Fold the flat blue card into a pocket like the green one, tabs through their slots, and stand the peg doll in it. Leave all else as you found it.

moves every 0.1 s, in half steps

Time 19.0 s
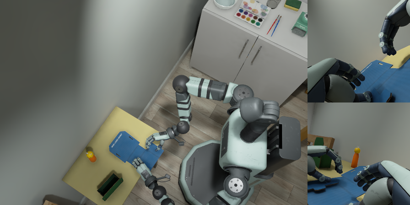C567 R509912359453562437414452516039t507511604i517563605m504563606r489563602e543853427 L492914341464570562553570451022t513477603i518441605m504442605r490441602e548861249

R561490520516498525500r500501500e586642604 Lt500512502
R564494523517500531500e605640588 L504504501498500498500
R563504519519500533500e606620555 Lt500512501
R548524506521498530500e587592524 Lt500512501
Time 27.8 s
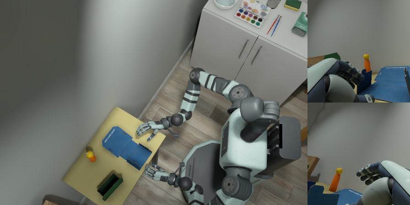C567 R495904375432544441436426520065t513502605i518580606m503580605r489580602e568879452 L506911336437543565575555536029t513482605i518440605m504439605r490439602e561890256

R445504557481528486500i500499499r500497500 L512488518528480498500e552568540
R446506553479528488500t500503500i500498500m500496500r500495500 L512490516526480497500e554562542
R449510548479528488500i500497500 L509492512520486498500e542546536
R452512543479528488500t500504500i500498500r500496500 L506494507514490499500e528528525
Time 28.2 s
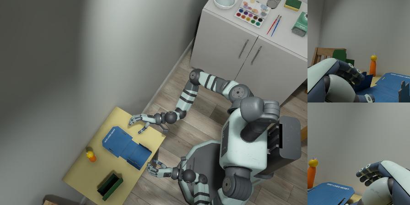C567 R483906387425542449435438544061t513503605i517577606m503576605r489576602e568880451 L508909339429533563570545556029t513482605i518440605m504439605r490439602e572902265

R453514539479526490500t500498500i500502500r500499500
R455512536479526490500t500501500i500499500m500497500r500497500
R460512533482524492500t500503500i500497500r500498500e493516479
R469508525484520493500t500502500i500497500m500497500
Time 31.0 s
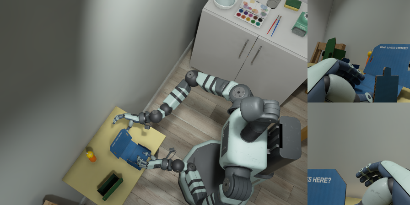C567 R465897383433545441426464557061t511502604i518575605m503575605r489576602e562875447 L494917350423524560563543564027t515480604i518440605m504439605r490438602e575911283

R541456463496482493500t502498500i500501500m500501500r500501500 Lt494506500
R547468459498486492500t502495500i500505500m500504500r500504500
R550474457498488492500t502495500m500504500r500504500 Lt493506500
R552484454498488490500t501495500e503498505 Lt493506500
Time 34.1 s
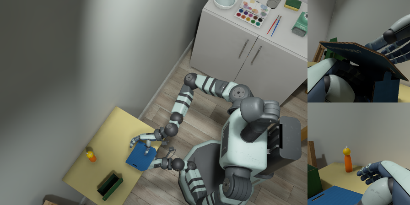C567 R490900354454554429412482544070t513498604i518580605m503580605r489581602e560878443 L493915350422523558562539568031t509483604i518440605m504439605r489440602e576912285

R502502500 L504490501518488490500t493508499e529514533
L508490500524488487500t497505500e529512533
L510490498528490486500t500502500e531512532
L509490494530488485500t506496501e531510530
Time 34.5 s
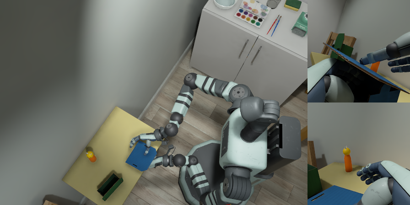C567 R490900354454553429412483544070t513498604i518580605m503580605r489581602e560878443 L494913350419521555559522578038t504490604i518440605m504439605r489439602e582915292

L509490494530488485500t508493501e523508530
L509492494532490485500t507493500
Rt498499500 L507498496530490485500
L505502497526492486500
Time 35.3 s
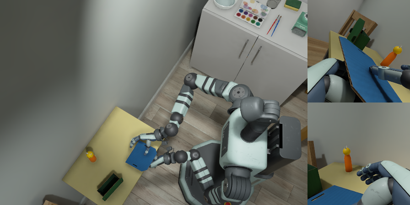C567 R490900354454553429412482544069t513499605i518580605m503580605r489581602e560878443 L496913349417517552550485585032t512483604i518439605m504438605r491438602e587916299

L505508505t500510500i500490500m500490500r499491500
Rt498498500 L505506505r498489499
L505506505t500507500r498488499
L505506505r497488499
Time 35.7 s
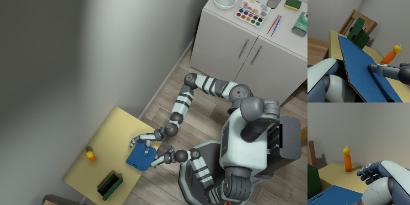C567 R490900354454553429412483544070t512498605i518580605m503580605r489581602e560878443 L496913350417517553551485585047t513488604i518429605m504429605r492432602e587916300

R502500498t498498499 L507504505t500507500r497488499
L508504507t500508500r495488500
Lt500510500r496489500
R502502500 Lt500512499
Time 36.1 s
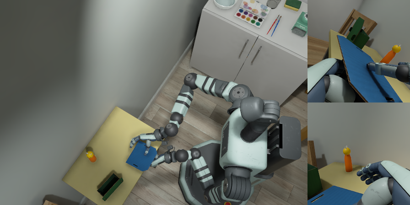C567 R490900354454554429412483544070t512498605i518580605m503580605r489581602e560878443 L497913351417517553551485585045t512487605i518429605m504428605r492429602e587916301

L502502502498500500500t500513499r495490499
R502502498 L502498500497502503500t500514499
L503496497489502506500t501516499r494490499
L503496497480504510500t501514499
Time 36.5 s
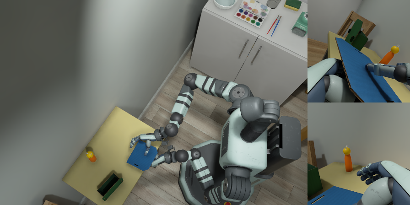C567 R490901354454553429412483544071t513497604i518580605m503580605r489581602e560878443 L497913350417517553552489585052t512493605i518429605m504428605r489424601e587916300

L501496496475506516500t500501500i500504500m500503500r500504501
L501500496471508518500t499497500m500505500r502506501e497498474
R502500500 L501502494470508521500r503507501
Rt498500500 L502504491470508521500t500495500r502505500
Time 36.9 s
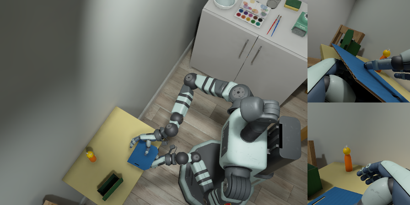C567 R490901354454553429412483544071t513497604i518580605m503580605r489581602e560878443 L497913349417518553556513582049t513495604i518433605m504433605r489427602e586916294

L500504492471508518500t500495500i500501500r501505500
L501506494477506515500t500495500r500504500
L501504494484504512500t500494500i500504500m500501500
L501500496491502506500t501484498i500509499m500504499
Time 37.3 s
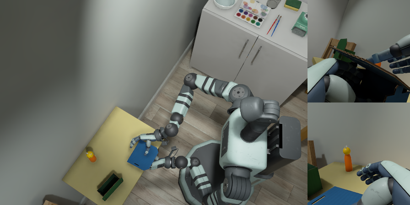C567 R490901354454554429412483544070t513498605i518580605m503580605r489581602e560878443 L497914348418518554557533575042t513489604i518434605m503435605r489432602e584915289

Rt497499499 L502498498497502503500t500499500i500499500m500499500
Lm500497500
Lm500496501
Lm500497500
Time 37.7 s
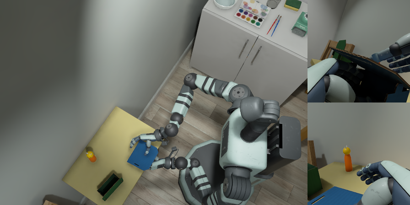C567 R490901354454554429412483544070t513498604i518580605m503580605r489581602e560878443 L497914348418517555557535574041t513487604i518433605m503434605r489433602e584915288

Rt496500500 Lm500497500
Lt500501500
L500500498498500500500
L502500498495500503500
R502502500 L504502499491502504500
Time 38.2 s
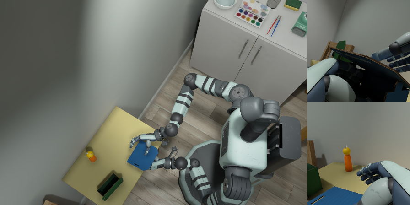C567 R490901354454553429412483544070t513498604i518580605m503580605r489581602e560878443 L497914348418518554556538573042t513488604i518433605m503432605r489433602e584915288

R502504500 L506506499485504505500
L508510498483506506500m500500501
R503506497 L505512497487504505500m500501500
L501512496t500502500i500498500m500499500r500498500
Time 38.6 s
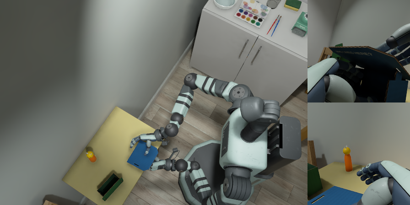C567 R490901354454553429412483544069t514499605i518580605m503580605r489581602e560878443 L498916348419520554557547568042t516487604i518433605m503432605r489433602e583914286

L502510498t498507500i500494500m500496500r500495500
Rt495497500 L500508498500498498500t495512500i500491500m500492500r500492500e509504506
R500504498 Lt494518499i500490500m500490500r500490500
Rt494497499 L502506500502498498500t492523498i500490500m500487500r500489500
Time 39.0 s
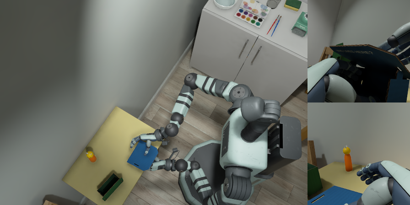C567 R490901354454553429412483544068t514500605i518580605m503580605r489581602e560878443 L498916347418520554557546568055t519492605i518423605m504426606r489423603e584914286

Rt494496499 Lt491526495i500490500m500483499r500491499
Rt493496498 L502506498500498498500t489530491m500479498r500485499
L501506496500498498500t487529488i500494498m499481496r500486498
Rt493496498 L501506494500498498500t484527488m499485496r500488498
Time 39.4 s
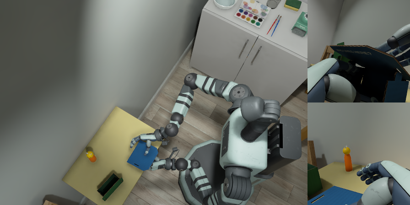C567 R490901354454553429412483544069t514499605i518580605m503580605r489581602e560878443 L498916348418520553556543571080t522504605i518414605m504409605r490412603e584915288

L501508494500498498500t482525487m499490496r500490497
Rt492495499 L501508496500498498500t481526486i500497499
Rt493496499 L503510497497498497500t481525486m499496498
L503510495t481525485m499496498
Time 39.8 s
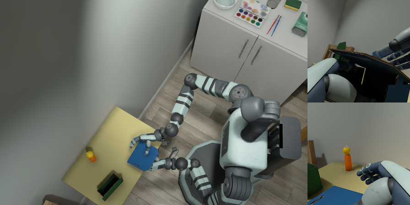C567 R490901354454553429412483544070t512498605i518580605m503580605r489581602e560878443 L497915347417519552555541573081t520506605i518412605m504407604r490410603e584915289

L503510495498498498500t480526484m499497498r499493497
L503512495498498498500t480526484m499497499
L502514498497498497500t480526483
Lt480526483r498493496
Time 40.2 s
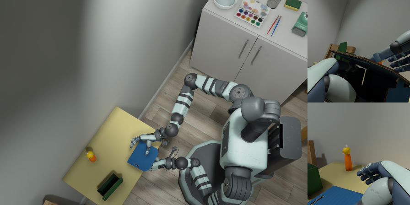C567 R490901354454553429412483544071t512497604i518580605m503580605r489581602e560878443 L497915347416519551554539574081t517508604i518412605m504409605r491410603e585915289

Rt495498499 L503514497495498497500t480526482m498497499r497493496
Lt480526482r497492496
R502504498 L503516497t479526482
Lm498496500r496489496
Rt496498499 Lt479525482m498497500
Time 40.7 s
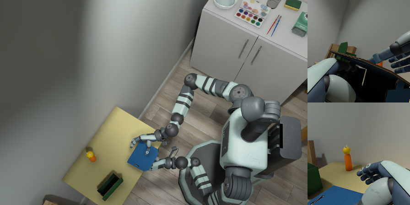C567 R490901354454553429412483544070t512498604i518580605m503580605r489581602e560878443 L497915347416519550554539575081t516509604i518412605m504409605r491412603e585915290

R502506498 Lr496488496
Lt480524483
R500504498
Rt495498499 Lt481523484r496488495
Lm498498499
Lt481523485m498499499r495488495
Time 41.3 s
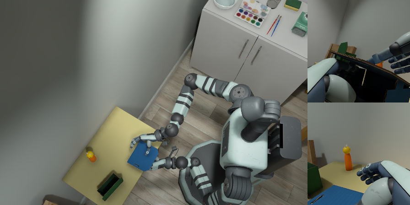C567 R490902354454553429412483544070t513498604i518580605m503580605r489581602e560878443 L497915347416519550554539575081t516509604i518412605m503409605r490411603e585915290

L503516497497500497500t482522485
L504514499501500496500r495488495
L506510501505498495500t482521486m499499500r495488495
L509508502507498494500t490511494i500502500m500502500r497495497e519504512
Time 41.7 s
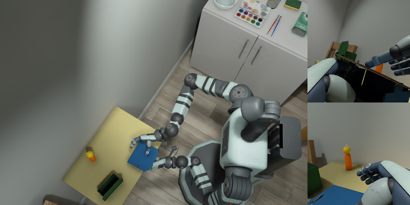C567 R490902354454553429412483544071t512497604i518580605m503580605r489581602e560878443 L497914347416518550554535577081t511509604i518412605m502409605r490410602e585915291

Rt495499500 L509506502509498494500t498500500i500505501m501506501r499503499e521504510
L508504500507500494500t501495500i500508500m501510500r499509500e513502503
Rt497500500 L507500496505500497500t502491500i500508499m501511500r500511501
Rt499501500 L507496492506500499500t502489500i500506499m500511500r500512501
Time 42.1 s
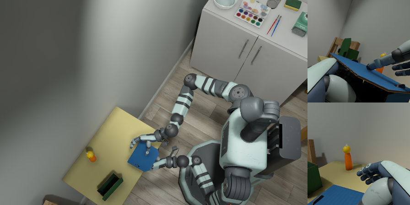C567 R490902354454554429412483544072t509496604i518580605m503580605r489581602e560878443 L498915347416518551554529579066t512501604i517424606m503421605r489420602e588916292

L507494492506500499500t501495500i500501499m500505500r500506500
Rt500501500 L509494492504502499500t500495500i500503500m500505500r500505500
Rt501501500 L514496489t500493500i500504500m500502500
Rt502502500 L521498485502500500500t501481499i500511500m500505500
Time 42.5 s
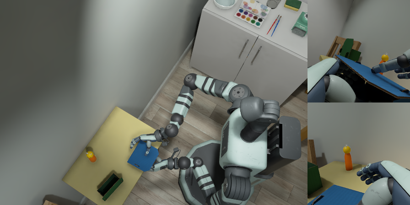C567 R490902354454554429412482544071t510497604i518580605m503580605r489581602e560878443 L501914345416518552555526579053t513492604i517428605m503427605r489426602e589916290

L525500484t500498500i500501500m500501500e528502490
Rt502501501 L528500486t500505500e539502492
L530500485e534500489
R502500500 L531498483e524498478
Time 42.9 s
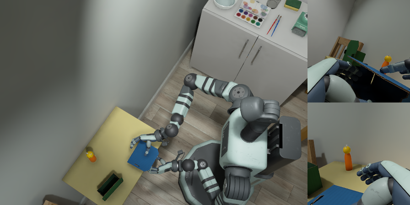C567 R490902354454554429412482544069t512499605i518580605m503580605r489581602e560878443 L506914342416518552555526580053t513493604i517428605m503428605r489426602e596916287

L533498472500504502500e522492459
L534496460500510502500e519484435
Rt500499500 L525484444498516498500e508470404
R502502498t500499499 L510468432494522493500t500501500i500498500m500499500r500499500e483450381
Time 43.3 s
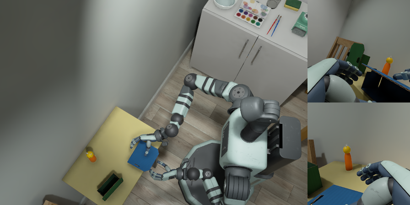C567 R490902354454553429412482544070t513498605i518580605m503580605r489581602e560878443 L512911332421519559562527574054t513494604i517428605m503427605r489426602e599912273

R502508498502500500500 L485452432491524488500t500505500i500495500m500495500r500496500e458430372
R502512498503500497500 L465440440490524484500
R502514500503500497500 L447436460490520482500m500497500
R502514500504500499500 L431438482490514484500e413418439
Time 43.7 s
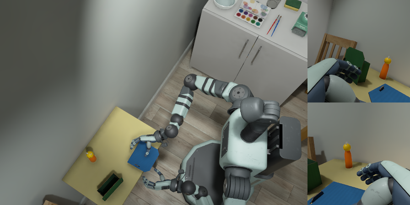C567 R490904353455556430412483543070t515498604i518580605m503580605r489581602e560879442 L504899322435532569576523561063t512498604i517423605m503423605r489423602e588896249

R502514500504498499500t498499500 L416440502491510488500
R502514500503498497500t497499500 L409442513491506488500
R502510500t496499500 L406444518491504488500e414430488
R502510500t494499500 L406444518494504489500e412418492
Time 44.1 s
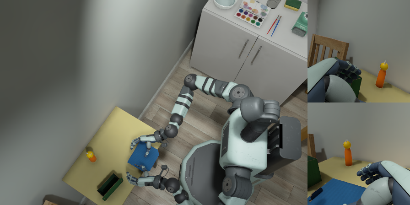C567 R490906354456557430411484542069t517499605i518580605m503580605r489581602e560879442 L484887325442542570581520555063t512499604i517423605m503423605r489423602e569881244

Rt492499500 L407446516494504489500e419420503
Rt491499499 L409448515493504487500e427442520
Rt490499499 L409450515493506487500e428454536
Rt489499499 L408458518493506487500e428464548
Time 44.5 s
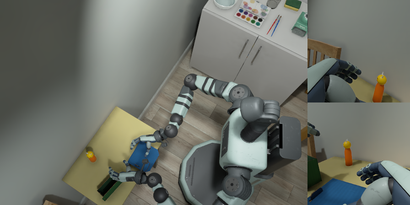C567 R490906353457557430411484542070t517498605i518580605m503580605r489581602e560879442 L464876329448549570584516552063t512499604i517423605m503423605r489423602e553868248

Rt489499499 L410482519494504491500e438480554
Rt488499499 L414512520495504495500e451500558
Rt487499499 L416540518497502497500e461514557
L419556515e466520560
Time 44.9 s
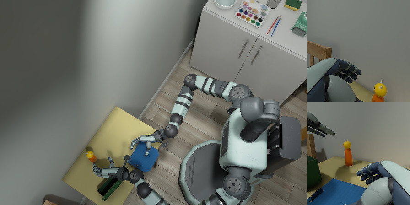C567 R490906353457557430411484542069t516499605i518580605m503580605r489581602e560879442 L446881333452553569586513550063t513499604i517423605m503423605r489423602e542866259

Rt486498498 L431556513
Rt486498498 L445546512
Rt485498498 L469528507
L488514503
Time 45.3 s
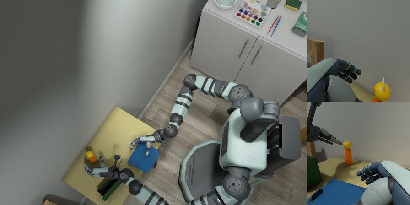C567 R490906353457557430411485543070t516498604i518580605m503580605r489581602e560879442 L435889335452553569586513550063t513499604i517423605m503423605r489423602e537869269

Rt484499498
L500500500
Rt484498498
Rt483498497
hold
R504506499505498505500t483498497 L501502506
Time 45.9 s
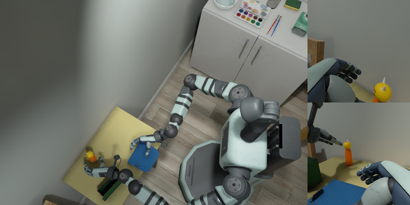C567 R490905353457556430411485543070t514499604i518580605m503580605r489581602e560879442 L435889335451553569586513550063t513499604i517423605m503423605r489423602e537869270

R504500501504498509500t489501499i500499500m500499500r500499500 L498504511t500498500i500501500m500501500r500501500
R510490500502494518500t497502500r500497500 L494510520t500497500r500503500
R516480499501490524500t500507501i500496501m500498500r500494500 L492512528t500492500i500504500m500502500r500505500
R528476496503490532500t501512501i500493501m500496500e505510497 L490514531t500497500i500502500m500503500r500502500
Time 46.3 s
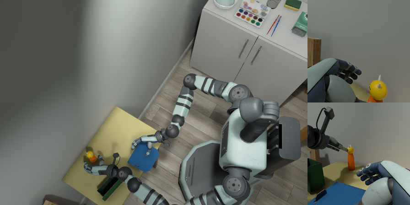C567 R492903352454552428411475539065t511502605i518579606m503579605r489578602e560878443 L433892338451553569586513550058t513495604i517425605m503424605r489425602e535869273

R539476492504492536500t502513500i500493500m500496500r500496500 L490512529t500497500i500505500m500505500r500503500
R549484490506492536500t502512499i500493500m500496500 L489512525t500495500i500507500m500508500r500506500
R551488491506492538500t500494499i500504499m500498500r500498500 L490510521i500505500m500505500r500505500
R553492491508496537500t500494500i500502500m500496500r500496500 L493508514t500495500i500505500m500505500r500505500
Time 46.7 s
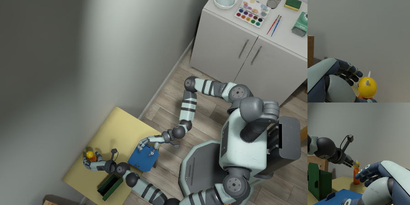C567 R501899351446542427419451532048t513513605i518572606m503575605r489574602e562883440 L431895344451553569586513550046t513490604i517431605m503431605r489431602e533870280

R553494489510498537500t500497500i500498499m500495500r500495500e520542477 L498504509t500496500i500505500m500505500r500505500
R550498485513502534500t500503500i500497500m500495500r500495500e531552475 L500500502t500496500i500505500m500505500r500505500
R549504481517506533500t500504500i500496500m500495500r500495500e544564468 Lt500496500i500505500m500505500r500505500
R547510480519512531500t500504500i500495500m500495500e553568462 Lt500496500i500505500m500505500r500505500
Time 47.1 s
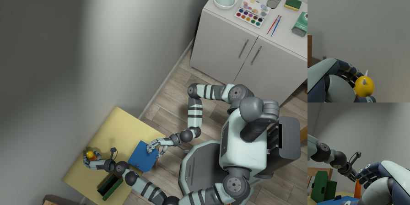C567 R511899348436534431434429526047t513511605i517571605m503569605r489568602e568894435 L430895345451553569586513550035t513485604i517437605m503437605r489437602e533870281

R541516479518514529500t500504500m500495500r500496500e556564457 Lt500496500i500505500m500505500r500505500
R529522482518518527500i500495500m500496500e553554452 Lt500501500i501500500m500505500r500506500
R517528486517522523500t500501500i500499500m500499500e548546449 Li500499500m500505500r500506500
R502530491514522517500t500507499i500496500m500498500e542536450 Lt500495499i500504499m500500499
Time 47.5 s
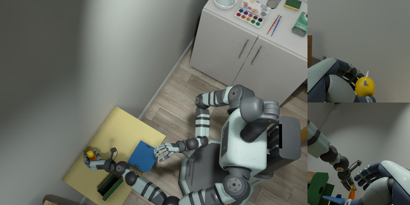C567 R517903344421529445453415523038t513514605i517565605m503564605r489564602e580906425 L430895345451553569586513550033t513486605i518438606m503442606r489444602e533870281

R487528495513520514500t500501500i500498500m500499500e533528454 Lt501487498i500507499m500501499
R469520497508514509500t500505499i500496499m500498499e519516465 Li500506499
R455512499503506503500t500498500i500499500m499500500e505508476 Lt501488498i500507499m500503499
R455506501m500501500e493500487 Li499508498
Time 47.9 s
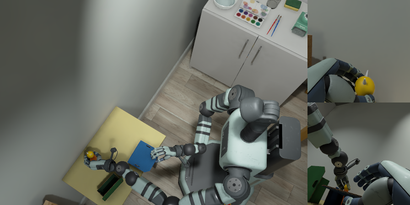C567 R510908343414526456461410522031t513518604i517562605m503563605r489564602e585911417 L430895345451553569586513550029t513482604i518439605m503441605r489446602e533870281

R465502501m500501500 Lt501488498i499509498m500504499r500501500
R482500500
hold
R502498502
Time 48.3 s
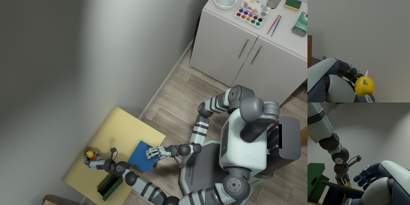C567 R505909343414526455461411522035t513516604i517563605m503564605r489564602e583910416 L430895345451553569586513550029t513482604i518440605m503442605r489447602e533870281

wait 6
R504498501
hold
hold
hold
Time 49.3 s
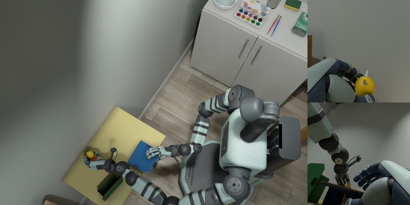C567 R506908344414526455461411522035t513516604i517563605m503564605r489564602e583910416 L430895345451553569586513550029t513482604i518440605m503442605r489447602e533870281

R500492502 L502490502
R499484504500500498500 L502480502
R493472508497498495500 L508462498
R486462511492494490500t500501500i500498500m500499500r500498500 L515446493e502490481
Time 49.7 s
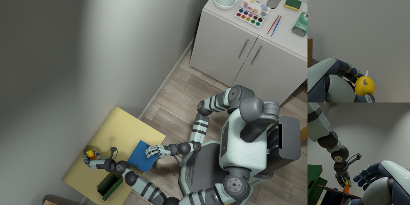C567 R504904344416528454458412523035t513516604i517563605m503564605r489564602e582909418 L431890345451553569586513550029t513482604i517440605m503442605r489447602e532869280

R477460515488492484500i500499500m500500501r500497500 L530432485t501487497i500509498m501504499
R471460518486492481500t500507499i500496499m500499500 L543430481t501485497i500510498
R467462519485492477500t500501500i500499500m500498500 L552428475t501483496i500511498m501505499
R466464522482492473500t500503500i500498500r500497500 L556434476
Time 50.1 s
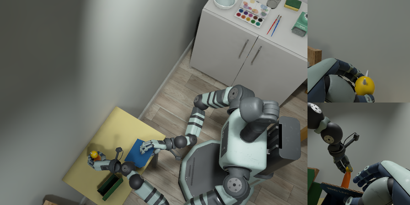C567 R498897348424535446443423529029t513519604i517560605m503562605r490561602e577905424 L440876340451553569585513550028t512482604i518440606m504442605r489447602e535865270

R462470524480492472500t500507499i500495499m500497499r500496500e482476532 L559450479i499512497
R460476525479494470500t500501500i500498500m500498500r500497500 L558468485500502500500
R460480525481494469500m500498500r500498500 L559484489
R460484523483496469500t500503500i500499500 L558492492500504500500
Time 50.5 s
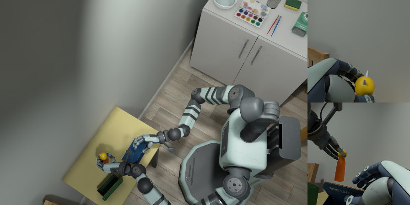C567 R489892353435543437427442536025t513521604i517558605m503559605r490557602e572899431 L452870336452553570586514549028t512482604i518440605m504442605r489447602e539863261

R458490525485496466500t500499500i500500501 L558496492
R458494523485498466500i500501500e483470526 L558496492500504500500
R456498526485498466500t500504499i500497499m500498500e483476516 L558496492
R456502526487500466500t500500501i500499500m500499501e483480508 L558496492500502500500
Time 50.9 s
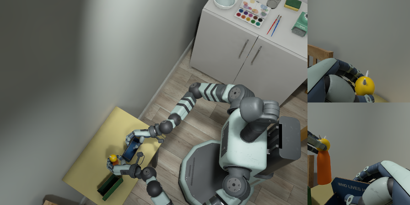C567 R480892358448550431415467540021t513524604i517556605m503558605r490557602e568893437 L464869334453553571587514547028t512482604i518440605m504442605r489447602e544862254

R459504529489502468500t500500501m500501500e480480504 L558498492500502500500
R468502533489502470500t500506499i500496499m500498499e479472509 L556496494500504500500e518478472
R489488545493502477500t500499500i501500500m500498500e486462532 L551496501500504500500e511470477
R512472557497500486500i500501500e495450554 L543494511500506500500t503483496
